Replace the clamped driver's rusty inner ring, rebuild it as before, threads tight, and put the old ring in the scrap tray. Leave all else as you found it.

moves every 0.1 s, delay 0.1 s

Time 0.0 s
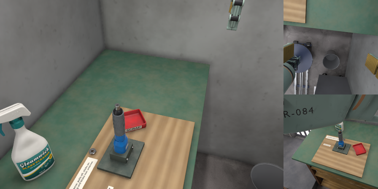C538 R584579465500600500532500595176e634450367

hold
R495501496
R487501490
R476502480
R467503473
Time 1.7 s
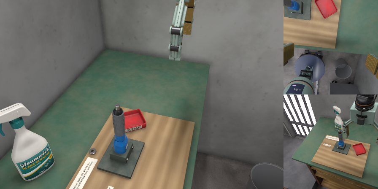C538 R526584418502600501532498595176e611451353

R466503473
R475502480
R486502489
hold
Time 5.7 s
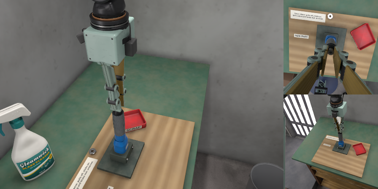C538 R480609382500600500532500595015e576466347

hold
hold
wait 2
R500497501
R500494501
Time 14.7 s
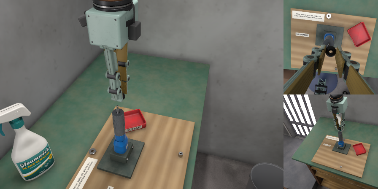C538 R487603385500600500532500595028e583462346

R531536518
R531540518
R530542518
R530543517
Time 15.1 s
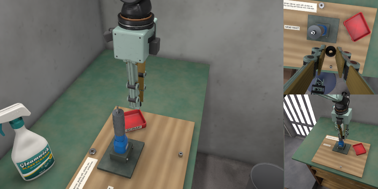C538 R500620393499600499532501595028e584462352

R530544517
R529544516
R528544516
R526545515
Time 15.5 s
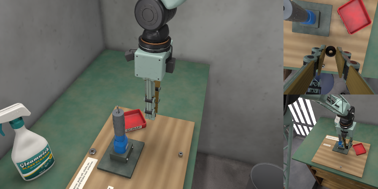C538 R510636399499600499532501595028e582466360

R525546515
R525547514
R523546513
R520545511
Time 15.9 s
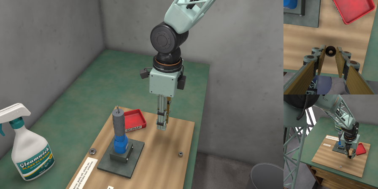C538 R520656405499600499532501595028e576473370

R514537507
R507526504
R502514501
R500508500
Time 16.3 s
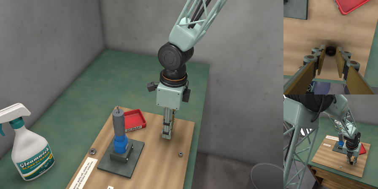C538 R524669407500600500532500595028e571479376

hold
R500501500500500500519
hold
R500501500
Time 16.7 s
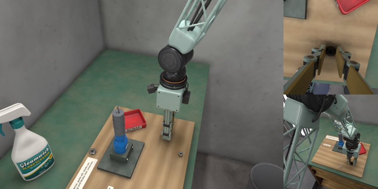C538 R525669407500600500532500595040e570480376

hold
hold
hold
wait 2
R498489499
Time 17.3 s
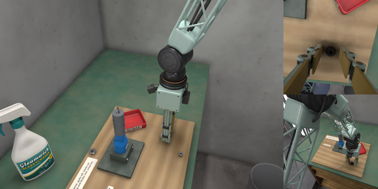C538 R524669407500600500532500595047e570480376

R496476498500502500500
R490461494500515500500
R483455490500529500507
R479453487499536499500
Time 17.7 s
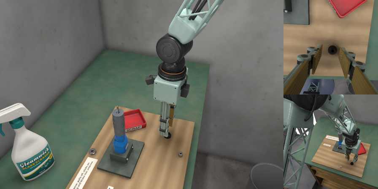C538 R520655404499600501551500586047e577472369

R477454487499537499500
R476456487499538500500
R476457485499538500500
R475458485499537500500
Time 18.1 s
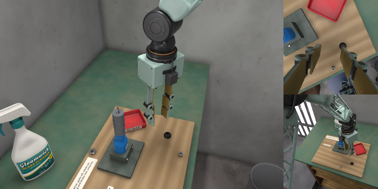C538 R511636399500600501589500547054e582466359

R474459485499537500500
R473459485499538500500
R472460484499538500500
R470461483499537500500
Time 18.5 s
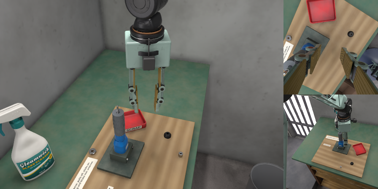C538 R498616392500600500599500487055e584462352

R469462482500537500500
R469465482500538501500
R470474483499538501500
R473484485499537501500
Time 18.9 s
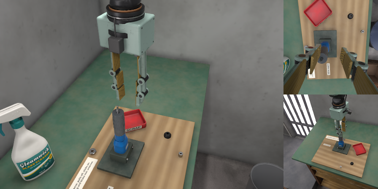C538 R487604385500600501582500442055e583462347

R479503489499538500500
R486520492499540501500
R493538496500541501500
R498548499500541501500
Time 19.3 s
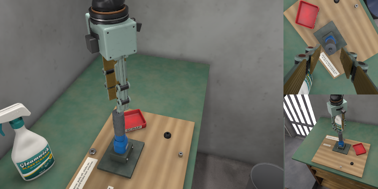C538 R480610382501600500537500407054e576466347

R500545500500541501500
R500534501500540501500
R500516500500527501500
R500506500500511501500
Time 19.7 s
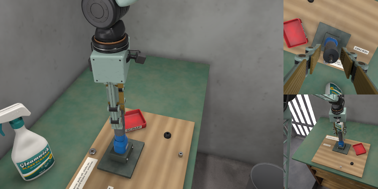C538 R480625382501600500484500401055e569471349

R501500500500502501500
hold
R500500500500500500460
R500500500500500500460
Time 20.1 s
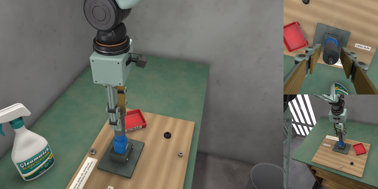C538 R480625382500600500482500402055e570471349

R500500500500499500460
R500500500500499500460
R500500500500500500490
R500500500500500500490
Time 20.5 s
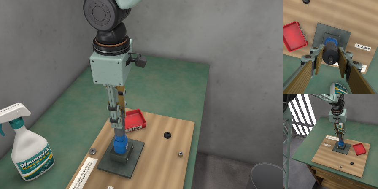C538 R480625382500600500483500401035e570471349

R500500500500499500490
R500500500500487500500
R500500500500470500500
R500500500500460500500
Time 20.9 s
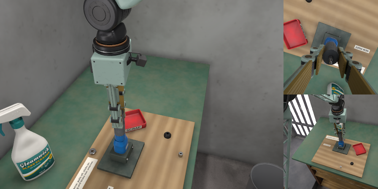C538 R480625382500600500510500401035e570471349

R500500500500458500500
R500500500500458500500
R500500500500458500500
R500500500500458500500
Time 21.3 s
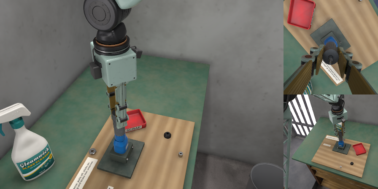C538 R480625382500600500566500425035e570470349

R500500500500459500500
R500500500500459500500
R500500500500459500500
R500500500500459500500
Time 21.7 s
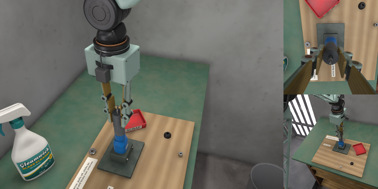C538 R480625382500600500597500476035e570470349

R500500500500459500500
R500500500500459500500
R500500500500458500500
R500500500500458500500
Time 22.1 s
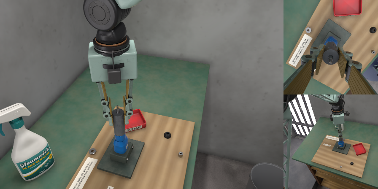C538 R480625382500600500593500536035e570471349

R500500500500459500500
R500500500500459500500
R501500500500459500500
R501500500500459500500
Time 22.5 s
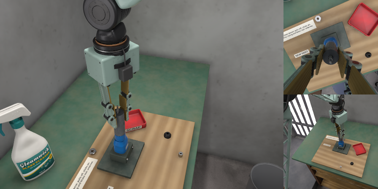C538 R480625382500600500562500578035e570470349

R501500500500459500500
R501500500500459500500
R501500500500459500500
R501500500500458500500
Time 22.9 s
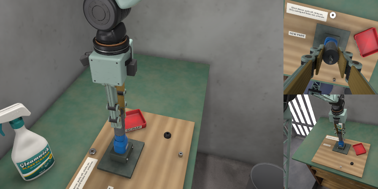C538 R480625382500600500507500600035e570470349

R501500500500458500500
R501500500500459500500
R501500500500459500500
R501500500500459500500
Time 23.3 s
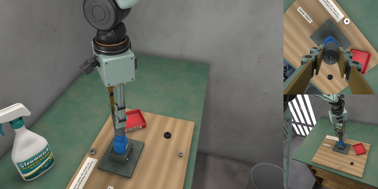C538 R480625382500600500448500586035e570470349

R501500500500459500500
R501500500500459500500
R501500500500459500500
R500500500500459500500
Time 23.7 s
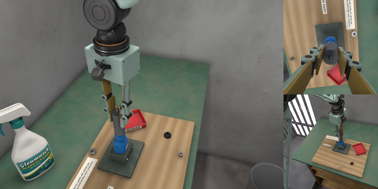C538 R480625382500600500409500541035e570470349

R500500500500458500500
R500500500500458500500
R500500501500459500500
R500500501500459500500
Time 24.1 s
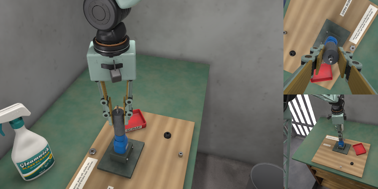C538 R480625382500600500402500481035e570470349

R500500500500459500500
R500500500500459500500
R500500500500459500500
R500500500500460500500
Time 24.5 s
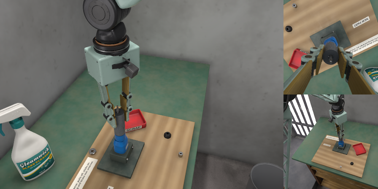C538 R480625382500600500430500429035e570470349

R500500500500472500500
R500500500500488500500
hold
hold
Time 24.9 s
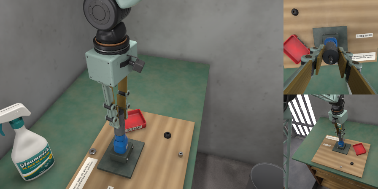C538 R480625382500600500450500413035e570470349

R500500500500501500510
R500500500500504500500
R500500500500518500500
R500500500500532500500
R500500500500540500500
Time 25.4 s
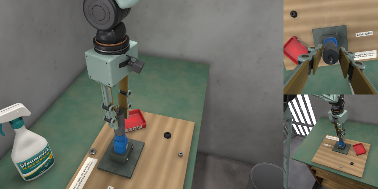C538 R480625382500600500436500423045e570470349

R500500500500541500500
R500500500500541500500
R500500500500541500500
R500500500500541500500
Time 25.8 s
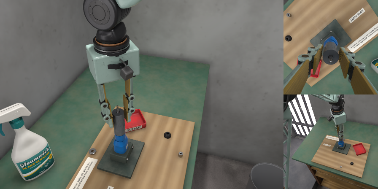C538 R480625382500600500404500473045e570470349

R500500500500541500500
R500500500500541500500
R500500500500542500500
R500500500500541500500
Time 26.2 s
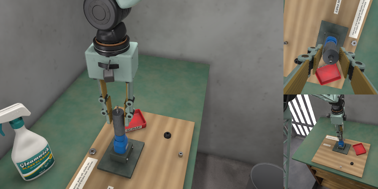C538 R480625382500600500409500541045e570470349

R500500500500541500500
R500500500500541500500
R500500500500541500500
R500500500500541500500
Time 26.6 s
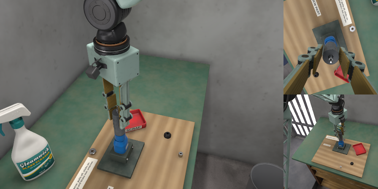C538 R480625382500600500442500581045e570470349

R500500500500541500500
R500500500500541500500
R500500500500541500500
R500500500500541500500
